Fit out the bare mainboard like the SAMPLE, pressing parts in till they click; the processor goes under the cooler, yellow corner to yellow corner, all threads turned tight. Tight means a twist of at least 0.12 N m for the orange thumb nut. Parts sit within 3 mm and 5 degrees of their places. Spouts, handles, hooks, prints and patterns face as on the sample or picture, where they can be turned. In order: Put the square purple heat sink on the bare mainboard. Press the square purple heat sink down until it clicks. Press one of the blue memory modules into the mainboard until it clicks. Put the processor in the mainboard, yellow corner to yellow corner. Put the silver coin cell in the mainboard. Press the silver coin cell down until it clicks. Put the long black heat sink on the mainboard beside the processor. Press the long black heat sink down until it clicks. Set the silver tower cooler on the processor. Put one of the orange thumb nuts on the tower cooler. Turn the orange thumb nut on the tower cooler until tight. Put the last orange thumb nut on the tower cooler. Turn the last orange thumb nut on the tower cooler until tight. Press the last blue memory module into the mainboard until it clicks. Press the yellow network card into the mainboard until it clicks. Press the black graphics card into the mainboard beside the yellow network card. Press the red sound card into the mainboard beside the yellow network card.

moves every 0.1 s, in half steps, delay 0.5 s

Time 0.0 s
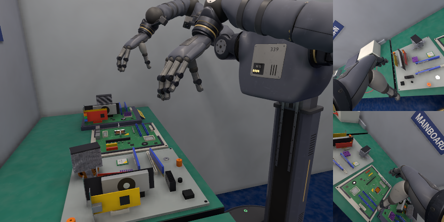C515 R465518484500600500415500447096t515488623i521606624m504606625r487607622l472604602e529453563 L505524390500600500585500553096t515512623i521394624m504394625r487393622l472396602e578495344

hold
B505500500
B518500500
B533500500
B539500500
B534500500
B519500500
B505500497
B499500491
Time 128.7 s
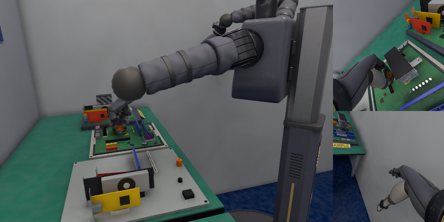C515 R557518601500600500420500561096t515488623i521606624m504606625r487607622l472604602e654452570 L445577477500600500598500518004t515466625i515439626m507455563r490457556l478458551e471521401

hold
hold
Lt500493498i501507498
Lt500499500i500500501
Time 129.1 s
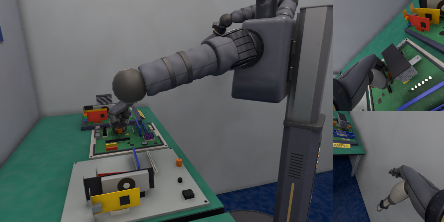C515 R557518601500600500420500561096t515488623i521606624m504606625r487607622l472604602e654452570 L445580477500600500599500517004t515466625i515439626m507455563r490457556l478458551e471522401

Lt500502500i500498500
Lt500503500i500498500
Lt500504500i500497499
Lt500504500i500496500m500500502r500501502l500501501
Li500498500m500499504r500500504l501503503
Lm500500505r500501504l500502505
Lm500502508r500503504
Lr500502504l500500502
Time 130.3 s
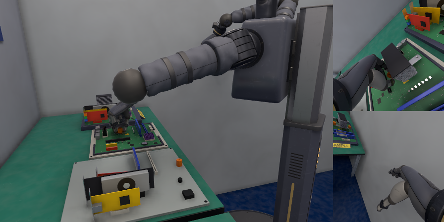C515 R557518601500600500420500561096t515488623i521606624m504606625r487607622l472604602e654452570 L445581477500600500599500517013t515472625i515434626m507455567r490458560l479461554e471522401

hold
hold
Lt500494500i500506500
L500500500
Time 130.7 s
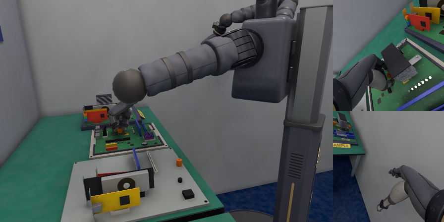C515 R557518601500600500420500561096t515488623i521606624m504606625r487607622l472604602e654452570 L445581477500600500599500517012t515472625i515434626m506457573r490460565l479461557e471522401

Lt499494500i500507500
Lt500495500i500502499
Lt500496499i501507498
Lt501490496i502513495m500500498r500500498l500500499
Lt502484494i503519493m500500497r500500497l501500497
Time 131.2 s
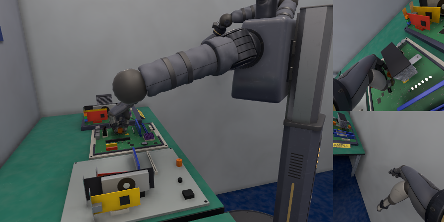C515 R557518601500600500420500561096t515488623i521606624m504606625r487607622l472604602e654452570 L445581477500600500599500517010t515471625i516435626m506457574r490460566l479461559e472522401

Lt502483494i503520493
Li503518493m500500497r500500497l501499497
Lm500500497r500500497
Lm500500497r500500497l500499498
Lm500500497r500500497l500500498
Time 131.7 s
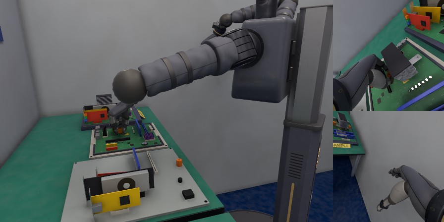C515 R557518601500600500420500561096t515488623i521606624m504606625r487607622l472604602e654452570 L445581477500600500599500517004t515466624i515439626m506456573r490460565l478461558e472522401

hold
Li503518494m500500497r500499497l500499498
hold
Lm500500497
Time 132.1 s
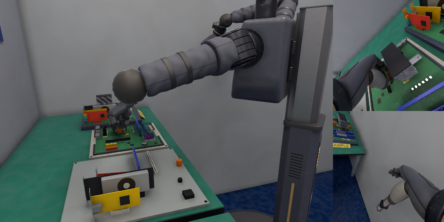C515 R557518600500600500420500561096t515488623i521606624m504606625r487607622l472604602e654452570 L445581477500600500599500517003t515466624i515440625m506456569r490460561l479460555e472522401

Lr499499499l500499499
hold
Lm500499499r499499499
hold
hold
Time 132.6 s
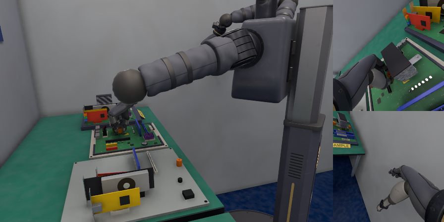C515 R557518600500600500420500561096t515488623i521606624m504606625r487607622l472604602e654452570 L445581477500600500599500517003t515466624i515439626m506456566r490459557l479459552e472522401

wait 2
Lt501491497i502509497m500500501r500500501l500500501
Lt500504500i500496500m500500502r500501502
Lt500505500i500495500m500500503r500501503l500501502
L500500500i499497500l501501502
Lt501502500m500500502r500500502
Lm500500502l501500502
Lt501498500i500501500r500500501
Lt501492499i501508499m500500502r500500501
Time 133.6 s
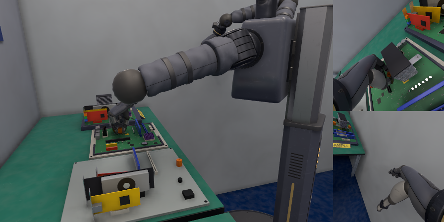C515 R557518600500600500420500561096t515488623i521606624m504606625r487607622l472604602e654452570 L445581477500600500599500517005t515467624i516438626m506455564r490458557l478458552e472522401

Lt501484496i502517496r500500501
Lt501480494i503521494
Lt497482494i504520493r500500501l500500501
Lt497482494i504520493m500500501
Lt497481494
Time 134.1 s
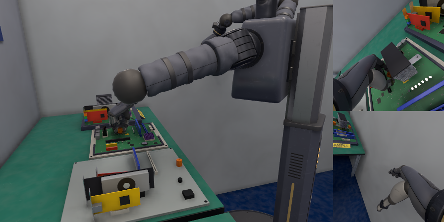C515 R557518600500600500420500561096t515488623i521606624m504606625r487607622l472604602e654452570 L445581477500600500599500517010t516470624i515435626m506455567r490459560l479459555e472522401

Lt499480494i502521492
Lt501479494
Lt503479494
Lt504478494i502521492
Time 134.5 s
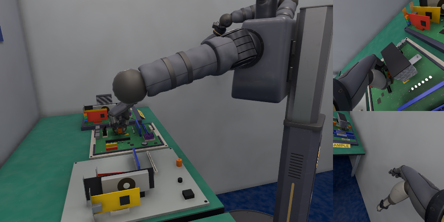C515 R557518601500600500420500561096t515488623i521606624m504606625r487607622l472604602e654452570 L445581477500600500599500517004t516466624i516439626m506455569r490459561l478459555e472522401

Li502521493
Lt505479494i500521492
Lt496499500i501503500
Lt495503500i503500499
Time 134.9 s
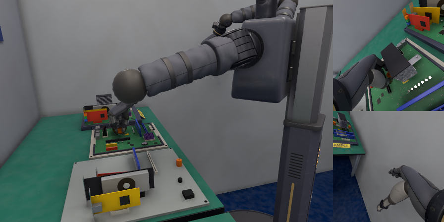C515 R557518601500600500420500561096t515488623i521606624m504606625r487607622l472604602e654452570 L445581477500600500599500517002t510465624i518439626m506455570r490459562l478459556e471522401

Lt495504500i502499499
Lt500505500i499497499
Lt506506500i493494500
Lt512506500i489494500
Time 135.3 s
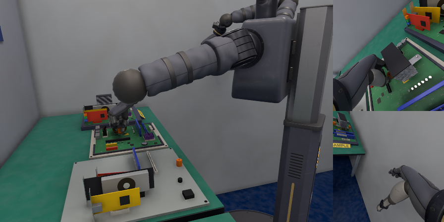C515 R557518600500600500420500561096t515488623i521606624m504606625r487607622l472604602e654452570 L445581477500600500599500517000t507461624i526442626m506455570r490459562l478459556e472522401

Lt512505500i489497500
Lt508498499i494503499
Lt503488497i499513497
Lt502480495i503520495
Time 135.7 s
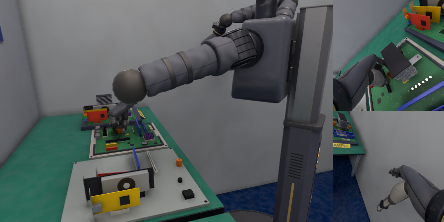C515 R557518600500600500420500561096t515488623i521606624m504606625r487607622l472604602e654452570 L445581477500600500599500517002t502464624i528440626m506455570r490459562l478459556e472522401

Lt497481494i504521494
hold
Lt498481494
Lt500481494i502521492
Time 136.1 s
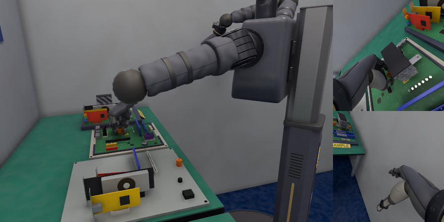C515 R557518601500600500420500561096t515488623i521606624m504606625r487607622l472604602e654452570 L445581477500600500599500517009t516469624i516436626m506455570r490459562l478459556e472522400

Lt503480494r500500501
Lt504480494
Lt506480495i500521492
hold
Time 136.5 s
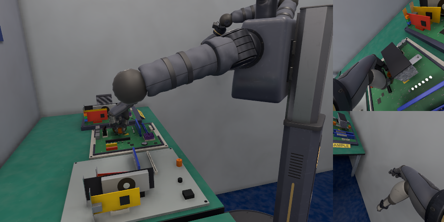C515 R557518600500600500420500561096t515488623i521606624m504606625r487607622l472604602e654452570 L445581477500600500599500517003t513465624i518439626m506455570r490459562l478459556e472522400

Lt507481495
Lt499501501i502503500
Lt497504501i503501500
L502500500500500500500t496505501i504500500
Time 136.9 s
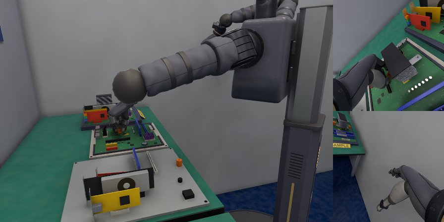C515 R557518601500600500420500561096t515488623i521606624m504606625r487607622l472604602e654452570 L445581477500600500599500517000t507462623i520440626m506455570r490459563l478459556e472522401

Lt499505500i501498499
Lt504506500i495496499
L500500500t510507500i490494499
Lt513505500i488496500
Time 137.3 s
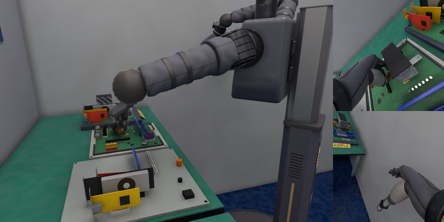C515 R557518600500600500420500561096t515488623i521606624m504606625r487607622l472604602e654452570 L445581477500600500599500517000t505459624i525441627m506455570r490459563l478459556e472522400

Lt510501500i493500500
Lt505492498i498509498
Lt502483495i502518495
Lt501480494i503521494
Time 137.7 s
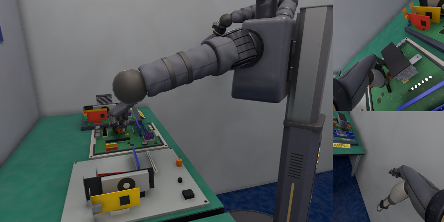C515 R557518601500600500420500561096t515488623i521606624m504606625r487607622l472604602e654452570 L445581477500600500599500517003t503465624i527439626m506455570r490459563l478459556e472522400

Lt497481494i503520494
Li503520493
Lt498481493
Lt501481494i503521492
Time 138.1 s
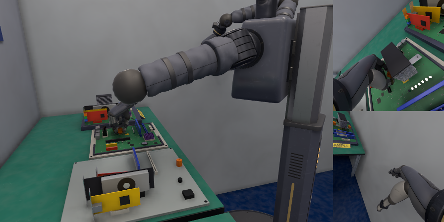C515 R557518601500600500420500561096t515488623i521606624m504606625r487607622l472604602e654452570 L445581477500600500599500517007t516468624i516437626m506455570r490459563l478459556e472522401

Lt503480494
Lt504479494i504520492
Lt504479494i504520493
Lt505479495i502521493
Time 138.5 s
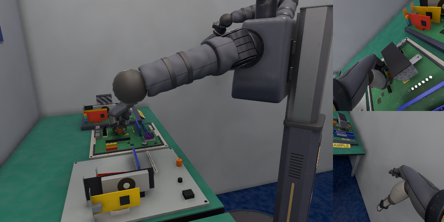C515 R557518600500600500420500561096t515488623i521606624m504606625r487607622l472604602e654452570 L445581477500600500599500517003t512465624i516439626m506455570r490459563l478459556e472522400

Li498521492
Lt498503501i503502499
Lt496506501i504499499
R502500500 L502500504t497507501
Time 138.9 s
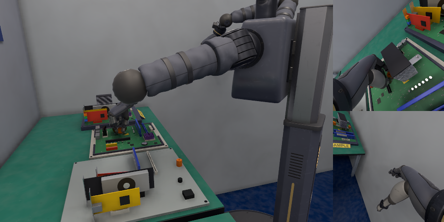C515 R557518600500600500420500561096t515488623i521606624m504606625r487607622l472604602e654452570 L445581477500600500599500517001t509463624i518439626m506455570r490459563l478459556e472522401

Lt501507501i498497500
R500500500 L500500498t508507500i492494500
Lt513506500i488494500
Lt511503499i490498500
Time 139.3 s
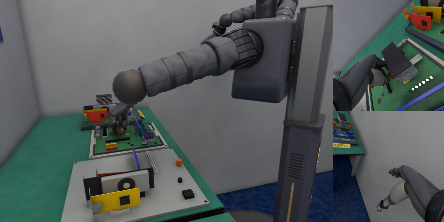C515 R557518600500600500420500561096t515488623i521606624m504606625r487607622l472604602e654452570 L445581476499600500599501517000t505458623i526442626m506455570r490459563l478459556e472522400

Lt506496498i495505499
Lt503486497i501515497
Lt502480495i503520495
Lt497481495i503520494
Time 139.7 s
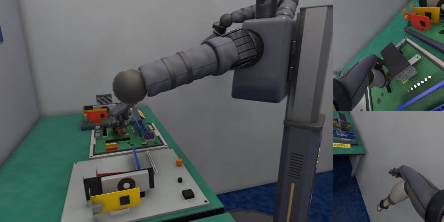C515 R558518601500600500420500561096t515488623i521606624m504606625r487607622l472604602e654453570 L445581477500600500599500517005t505467625i525438626m506455570r490459563l478459556e472522401

Lt497481494i503520493
Li503520492
Lt501481494
Lt503480494i504520492
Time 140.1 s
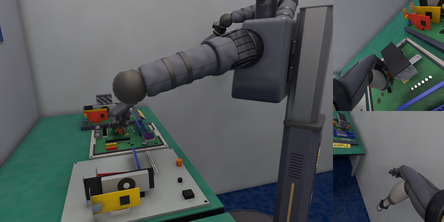C515 R557518600500600500420500561096t515488623i521606624m504606625r487607622l472604602e654452570 L445581477500600500599500517005t516467623i516438626m506455570r490459563l478459556e472522400

hold
Lt504480494i503520493
Lt506481495i500521493
hold
